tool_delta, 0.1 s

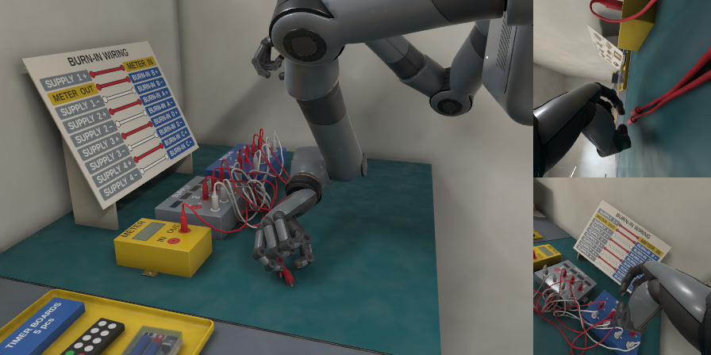R 17 163 1073, -13 98 -15, -99 -11 11, 7, tips 18 30 108, 25 63 109, 6 44 75, -13 40 67. L 38 401 654, 23 68 -69, 79 29 55, 8, tips 17 -29 107, 25 -63 109, 6 -44 75, -13 -40 67. Base. Camera 424, 0 35 94, 100 0 0

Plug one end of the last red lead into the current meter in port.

R500500500t500500500i500499500m500500499r500500501 L505502504500500500499t500500501i500500500m500500500r500500500 B500500500
